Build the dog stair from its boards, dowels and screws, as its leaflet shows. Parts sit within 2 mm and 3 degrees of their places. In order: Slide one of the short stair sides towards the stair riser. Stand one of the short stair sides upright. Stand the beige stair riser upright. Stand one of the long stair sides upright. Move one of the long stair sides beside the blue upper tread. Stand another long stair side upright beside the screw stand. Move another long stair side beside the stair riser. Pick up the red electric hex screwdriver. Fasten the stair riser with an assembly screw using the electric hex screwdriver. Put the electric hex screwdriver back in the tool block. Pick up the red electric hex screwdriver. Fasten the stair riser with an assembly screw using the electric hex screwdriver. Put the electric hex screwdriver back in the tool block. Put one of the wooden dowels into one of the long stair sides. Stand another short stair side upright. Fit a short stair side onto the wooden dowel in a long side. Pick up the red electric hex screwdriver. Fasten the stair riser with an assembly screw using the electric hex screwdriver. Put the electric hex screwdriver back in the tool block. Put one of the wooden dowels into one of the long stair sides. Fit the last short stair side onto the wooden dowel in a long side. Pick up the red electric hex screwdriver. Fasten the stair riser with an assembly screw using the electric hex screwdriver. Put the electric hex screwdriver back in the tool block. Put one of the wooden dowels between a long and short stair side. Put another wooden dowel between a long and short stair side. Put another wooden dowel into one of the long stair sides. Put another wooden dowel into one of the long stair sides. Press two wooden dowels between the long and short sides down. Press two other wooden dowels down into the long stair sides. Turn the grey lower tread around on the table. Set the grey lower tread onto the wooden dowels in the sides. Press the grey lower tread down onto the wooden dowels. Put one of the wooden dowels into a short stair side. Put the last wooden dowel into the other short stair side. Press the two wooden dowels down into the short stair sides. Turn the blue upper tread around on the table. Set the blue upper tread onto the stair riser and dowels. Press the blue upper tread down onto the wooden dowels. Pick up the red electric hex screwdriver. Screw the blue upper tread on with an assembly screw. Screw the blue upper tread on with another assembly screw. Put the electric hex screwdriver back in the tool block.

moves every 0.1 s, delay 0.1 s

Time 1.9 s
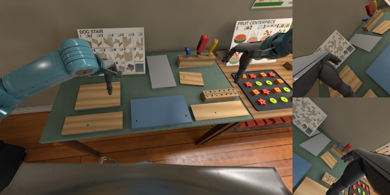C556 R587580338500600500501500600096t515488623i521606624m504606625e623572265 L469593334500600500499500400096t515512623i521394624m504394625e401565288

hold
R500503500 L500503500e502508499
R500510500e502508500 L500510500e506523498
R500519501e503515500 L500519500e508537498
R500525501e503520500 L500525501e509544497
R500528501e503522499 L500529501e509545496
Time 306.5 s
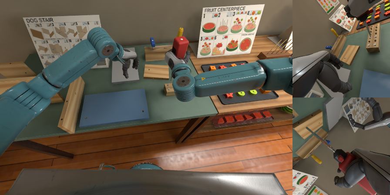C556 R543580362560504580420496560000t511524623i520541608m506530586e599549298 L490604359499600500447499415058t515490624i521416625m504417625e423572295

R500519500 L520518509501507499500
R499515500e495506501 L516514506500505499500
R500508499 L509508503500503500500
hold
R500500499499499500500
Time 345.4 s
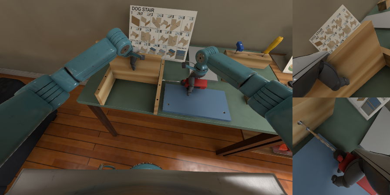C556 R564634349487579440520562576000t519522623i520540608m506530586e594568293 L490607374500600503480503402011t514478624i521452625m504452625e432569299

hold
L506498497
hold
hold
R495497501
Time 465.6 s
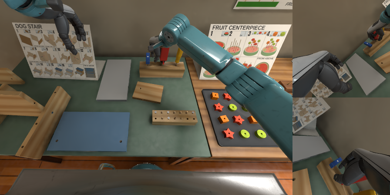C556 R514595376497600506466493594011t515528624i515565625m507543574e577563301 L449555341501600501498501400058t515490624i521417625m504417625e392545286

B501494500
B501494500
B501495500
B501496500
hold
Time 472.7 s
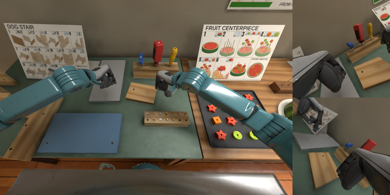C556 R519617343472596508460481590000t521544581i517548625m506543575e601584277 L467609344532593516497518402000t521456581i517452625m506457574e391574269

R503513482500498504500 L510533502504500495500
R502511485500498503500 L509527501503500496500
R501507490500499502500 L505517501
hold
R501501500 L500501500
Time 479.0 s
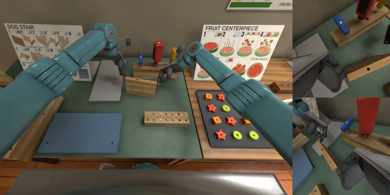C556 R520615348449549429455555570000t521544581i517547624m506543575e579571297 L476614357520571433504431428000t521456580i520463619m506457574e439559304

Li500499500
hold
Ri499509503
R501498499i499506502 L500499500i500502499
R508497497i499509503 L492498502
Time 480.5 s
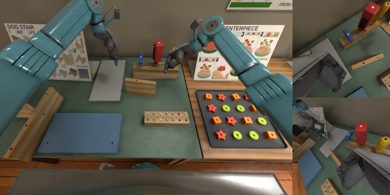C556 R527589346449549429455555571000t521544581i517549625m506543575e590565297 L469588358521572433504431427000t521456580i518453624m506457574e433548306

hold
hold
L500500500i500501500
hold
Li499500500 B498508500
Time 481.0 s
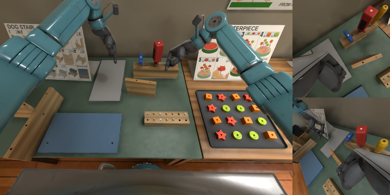C556 R527587346449549429455555570000t521544581i517548625m506543575e590564297 L469586358521571433503431428000t521456580i518453624m506457574e433547306

B494522501
Li500499500 B490536502
B488543502
B488540502
B492528501
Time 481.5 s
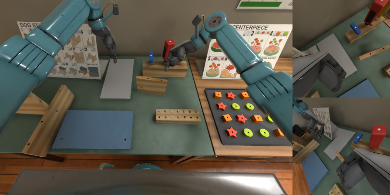C556 R527587346449549429455555570000t521544581i517548625m506543575e593564298 L469586358521571433503431428000t521456580i518454624m506457574e436547307

Li500498501 B497512500
hold
hold
hold
hold
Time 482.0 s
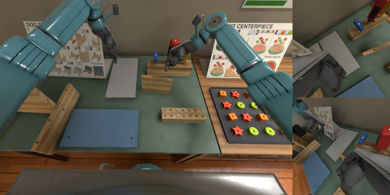C556 R527587346449549429455555570000t521544581i517548625m506543575e590564297 L469586358521571433503431428000t521456580i518452624m506457574e433547306

hold
hold
hold
Rt499500508i499509503m500500504
Rt498492529i499528505m499505522
Rt496467542i502545502m498528543
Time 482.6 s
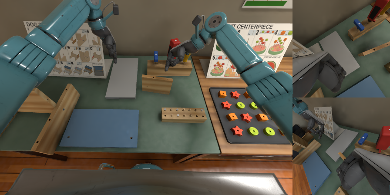C556 R527587346449549429455555570000t521544582i517550625m506543576e590564297 L469586358521571433503431428000t521456580i518452625m506457574e433547306

Rt495449533i504541499m498552543
Rt496454515i503532495m499552526
Rt498472500i503516496m500537507
Rt499488498m500518501
Rt500495499m500508500
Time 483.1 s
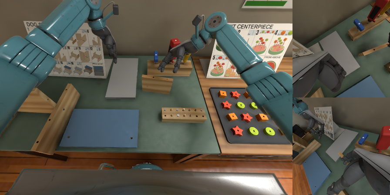C556 R527587346449549429455555570096t515491624i520604625m504601625e590564297 L469586358521571433503431428000t521456580i518452625m506457574e433547306

hold
Rt500501501i500498501m500499500
R500503501504502496500t500506501i500489501m500493499 L496496497504501501500
R501506503508505491500t500512501i500484501m500488499 L491490493509501502500
R500508504511507487500t500514501m500488500 L487486489512502503500
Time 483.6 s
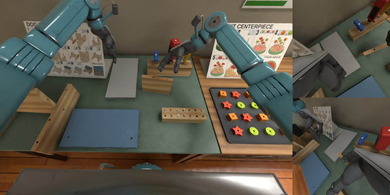C556 R527588346450553432458554573094t515490623i521598626m504602625e591564297 L468585357519574436503434425000t521456580i518452625m506457574e431547306

R500509504512507486500i500490500m500487501 L486486487513502503500
R500510504512507486500i500495500m500488500 L486486488513502503500e467503488
R500511504512507486500t500503498i500495500m500495500 L487486488513502503500e467496487
R500510505512507486500t500500499i500501500 L487485488513502503500e470494487
R500510504512507486500t500504500i500496500m500498500 L487486488513502503500e472496486
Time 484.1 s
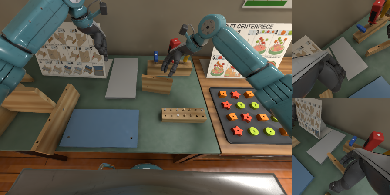C556 R528594349459578452481544588066t515505624i521585625m504586625e595564295 L461578352512588455504454411000t521456580i518452625m506457574e413550300

R500510504513507487500i500499500 L486487488513502503500
R500510504513507487500t500504500m500499500 L486486488513503503500
R499511504512507486500t500509500i500496500m500498500 L487486488513503503500
R499511504512507486500t500503500i501500500m500499500 L487486488513502503500
R499511504512507486500i500501500 L486487488512502503500
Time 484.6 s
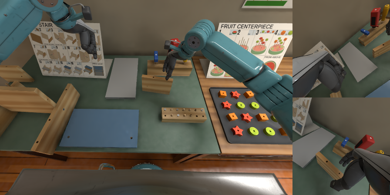C556 R528600352476594476502525597056t515511624i521582626m504583625e596564294 L454571346506597478502478403000t521456580i518452625m506457574e400548292

R499511504512507486500i500502500 L486487488512502503500
R499511504512507486500 L488488489512502502500
R499511504512507486500 L489489490511502502500
R499509503508505490500 L492493493507501502500
hold
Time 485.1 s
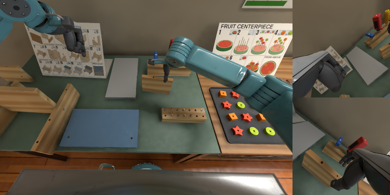C556 R529606355498600499517502598058t515511624i521583626m504583625e591566296 L447565341500600499499499400000t521456580i518452625m506457574e390547283

R500501500501500499500
L500500500500500500500
R500500500
hold
R500504500
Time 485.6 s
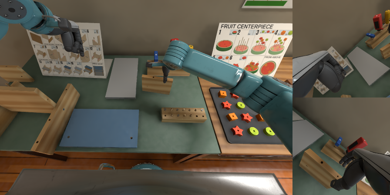C556 R529606356500600500518500598058t515511624i521583626m504583625e589566296 L446565341500600500499500400000t521456580i518452625m506457574e389547282

R500516500
R500528500499500500500
R500535500e497511495
R500537500
R500536500
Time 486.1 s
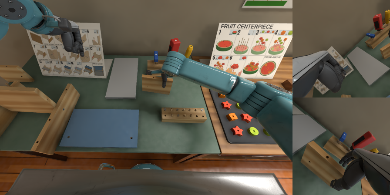C556 R529618356500600499518501598058t515511624i521583626m504583625e588570295 L446565341500600500499500400000t521456580i518452625m506457574e389547282

R500532500
R500525500
R500519499
R500512500
R500508500
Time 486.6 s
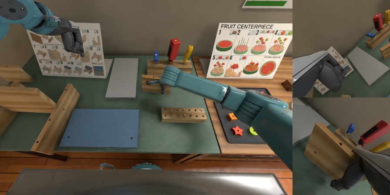C556 R529632356500600500518500598058t515511624i521583626m504583625e586576292 L446565341500600500499500400000t521456580i518452625m506457574e389547282

R500509499
R501511499
R501511498499500499500
R501510498
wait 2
Ri500496500m500496500
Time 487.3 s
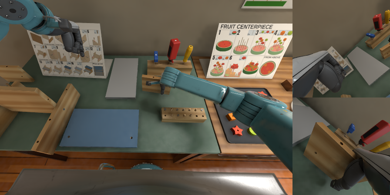C556 R528632357499600501518499598058t515510624i521583626m504583625e586576292 L446565341500600500499500400000t521456580i518452625m506457574e389547282

Ri500495500m500495500
Ri500495500m500495500
Ri500495500m500495500
Ri500495500m500495500
Ri500495500m500495500
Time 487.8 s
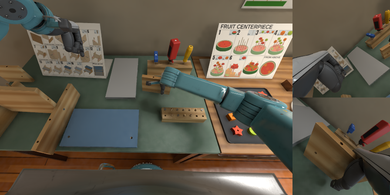C556 R528632357499600501518499598051t515510624i521577626m504576625e586576292 L446565341500600500499500400000t521456580i518452625m506457574e389547282

Ri500494500m500495500
Ri500494500m500495500
Ri500494500m500495500
Ri500494500m500495500
Ri500494500m500495500
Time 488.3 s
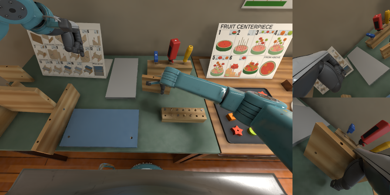C556 R528632357499600501518499598042t515510624i521567626m504568625e586576292 L446565341500600500499500400000t521456580i518452625m506457574e389547282

Ri500494500m500495500
Ri500494500m500495500
Ri500494500m500495500
Ri500494500m500495500
Ri500494500m500495500
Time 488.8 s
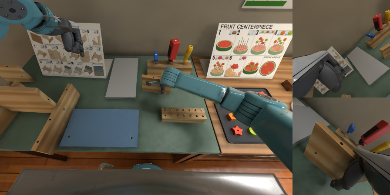C556 R528632357499600501518499598034t515510624i521558626m504561625e586576292 L446565341500600500499500400000t521456580i518452625m506457574e389547282

Ri500493500m500495500
Rm500495500
Ri500496499m500495500
Rt500507500i500495498m500499499
Rt501527496i498484493m500494496
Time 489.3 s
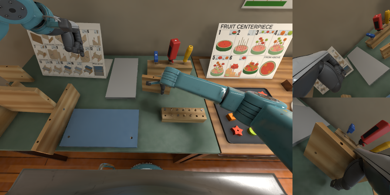C556 R529632357499600501518499598027t515511624i521552626m504553626e586576292 L446565341500600500499500400000t521456580i518452625m506457574e389547282

Rt503543487i497473485m501489493
R501510497t505545482i497466479m501487492
Rt505540483i499466478m501488493
Rt505542481i496464476m501484492
Ri495465477m503485493
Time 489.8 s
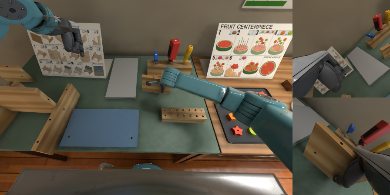C556 R529632357499600501518499598011t516523624i521549625m502550623e586576292 L446565341500600500499500400000t521456580i518452625m506457574e389547282

Rt505544479i495467479m503486493
hold
R500504497
R500496497
R500485497e505492504
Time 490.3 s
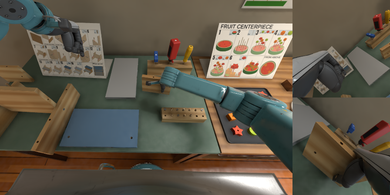C556 R529632356500600500518500598011t517523624i522549625m505550624e586576292 L446565341500600500499500400000t521456580i518452625m506457574e389547282

R500474499e506487506
R500471500
R500475500
R500483501
hold
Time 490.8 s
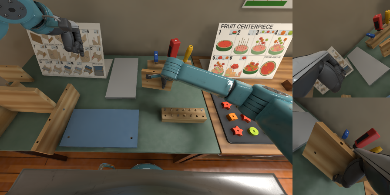C556 R529620356500600500518500598011t517523624i522549625m505550624e588572294 L446565341500600500499500400000t521456580i518452625m506457574e389547282

R500498500
hold
hold
R500490500
R500479500
R500470500
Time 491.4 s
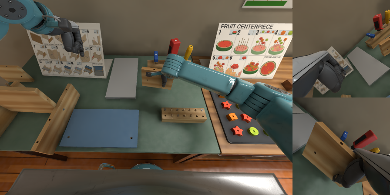C556 R529617356500600500518500598011t517523624i522549625m505550624e588571294 L446565341500600500499500400000t521456580i518452625m506457574e389547282

R500467500
R500467500
R500470500e501484507
R500475500
R500480500
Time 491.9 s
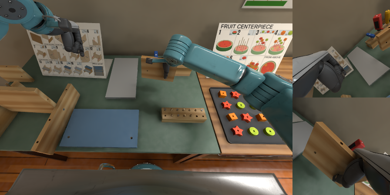C556 R529601356500600500518500598011t517523624i522549625m505550624e589564297 L446565341500600500499500400000t521456580i518452625m506457574e389547282

R499489500
hold
R500499500
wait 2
B500502501
B501508506
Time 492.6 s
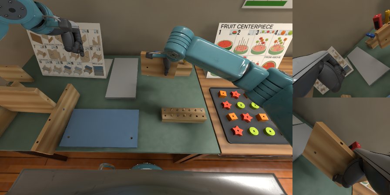C556 R529597356500600500518500598011t517523624i522549625m505550624e589561298 L446565341500600500499500400000t521456580i518452625m506457574e389547282

B503518512
B505528518
B506537523
B506545528
B506552533
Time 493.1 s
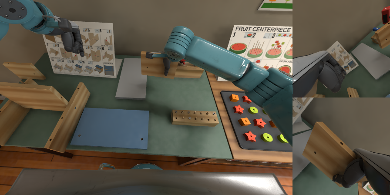C556 R529597356500600500518500598011t517523624i522549625m505550624e589561298 L446565341500600500499500400000t521456580i518452625m506457574e389547282

B507557537
B508562539
B508565541
L500500500 B508567543
B508567543
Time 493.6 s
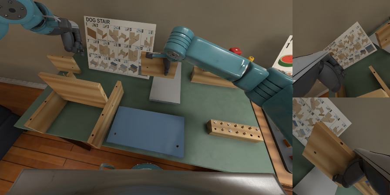C556 R529597356500600499518501598011t517523624i522549625m505550624e589561298 L446565341500600500499500400000t521456580i518452625m506457574e389547282

B508567543
B508564541
B508561539
B507556536
B506549532
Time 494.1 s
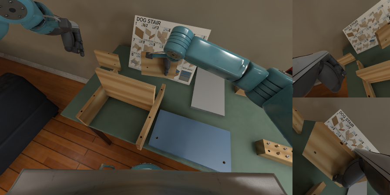C556 R529597356500600499518500598011t517523624i522549625m505550624e585561300 L446565341500600500499500400000t521456580i518452625m506457574e386547281

B506542527
B505534522
B504526516
B502516510
B501507505
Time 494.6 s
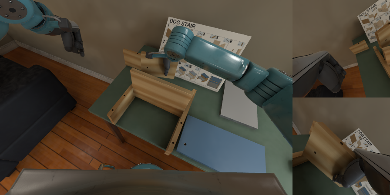C556 R529597356501600500518500598011t517523624i522549625m505550624e589561298 L447565341500600500499500400000t521456580i518452625m506457574e389547282

hold
hold
hold
hold
R494497509500494500500
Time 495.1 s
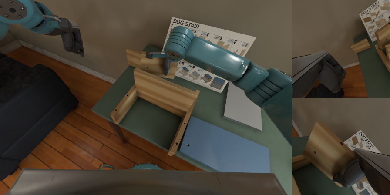C556 R529597356500600500518500598011t517523624i522549625m505550624e589561298 L446565341500600500499500400000t521456580i518452625m506457574e389547282

R488496518500488500500
R484494523501484501500
R483494523501484501500i495468480m500485491
R484494522501484501500
R484495522501484501500
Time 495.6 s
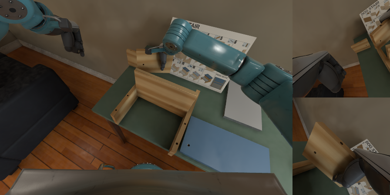C556 R523595364500600500498500600011t517523624i522549625m505550624e585559301 L446565341500600500499500400000t521456580i518452625m506457574e389547282

R484495521501484501500
R484494519501484500500
R484494516501484500500
R484494513501484501500
R484495509501484501500
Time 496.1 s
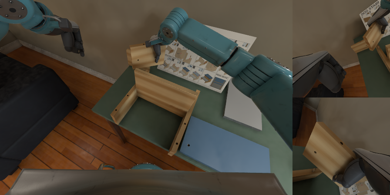C556 R515593374500600501470499595011t517523624i521549625m505549624e577555303 L446565341500600500499500400000t521456580i518452625m506457574e389547282

R484494506501484501500
R484494503501484501500
R484494499501484501500
R484495496500484500500
R484495493500484500500
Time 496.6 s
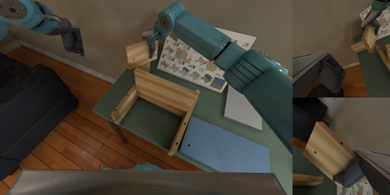C556 R506590377499600502444498582011t517523624i521549625m505550624e571552305 L446565341500600500499500400000t521456580i518452625m506457574e389547282

R484495491500484501500
R484496490500484501500
R484498490500484500500
R485502490501485500500
R491511491500488500500
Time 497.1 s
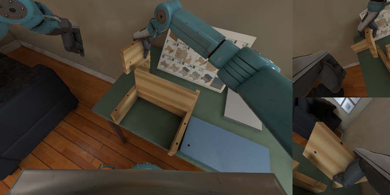C556 R498588373498600502422497563011t517523624i521549625m505550624e566551305 L446565341500600500499500400000t521456580i518452625m506457574e389547282

R497521492500492500500e501508498
R501523495500496500500
R503518497
R503511498
hold
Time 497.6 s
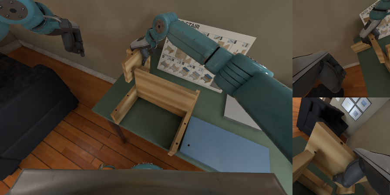C556 R496598369498600502415497552011t517523624i521549625m505550624e566556304 L446565341500600500499500400000t521456580i518452625m506457574e389547282

hold
Rt503544480
hold
R502500499499499500500
R505501497
R508502496499499501500
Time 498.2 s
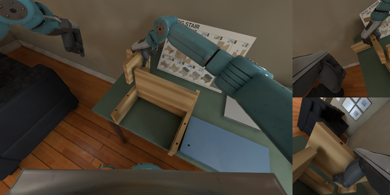C556 R497598369498600502414497551011t517523624i521549625m505550624e566556304 L446565341500600500499500400000t521456580i518452625m506457574e389547282

R508502495499499501500
R507502497
hold
hold
hold
R500500499
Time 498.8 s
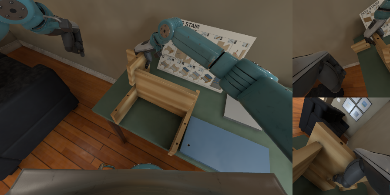C556 R500599367497600501414497551011t517523624i521549625m505550624e570558303 L446565341500600500499500400000t521456580i518452625m506457574e389547282

R500501499500500499500
R500502499
R500501500500500500500
R500500500
hold
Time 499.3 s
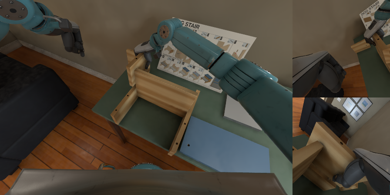C556 R500600367498600501414497551011t517523624i521549625m505550624e570558303 L446565341500600500499500400000t521456580i518452625m506457574e389547282

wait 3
R500502500
R500505500
R500507500
R500507500
R500508500
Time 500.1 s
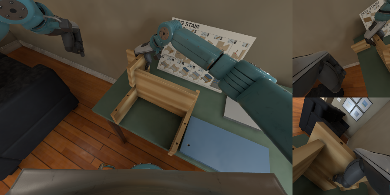C556 R500602367497600501414497551011t517523624i521549625m505549624e570559303 L446565341500600500499500400000t521456580i518452625m506457574e389547282

R500508500
hold
R501506500
R501507500
hold
hold
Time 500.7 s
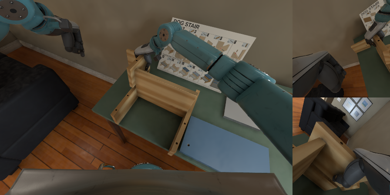C556 R500603367497600502414497551011t517523624i521549625m505549624e570560303 L446565341500600500499500400000t521456580i518452625m506457574e389547282

Rt502544479
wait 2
R500508500
R500511500
R501513500
R501514500
R501516500
